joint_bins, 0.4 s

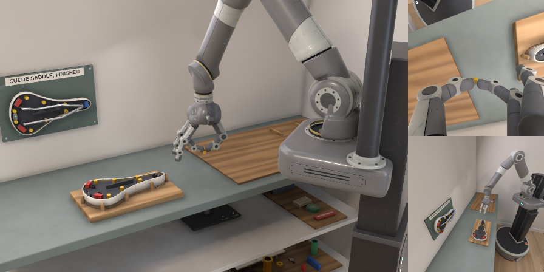R joints 5 32 -11 119 2 35 -70, 509 -112 100, 0 0 -100, 79 62 0, 4, tips 0 -16 158, 30 94 176, 0 12 160, -30 94 176. Torso joints 862. Base. Camera -241 1350 803, 42 -83 -37, -89 -46 -1

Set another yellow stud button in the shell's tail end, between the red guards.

89 144 127 95 125 147 171 0 128 128 128 128 128 128 128 128 128 128 128 128 127 128 128 128
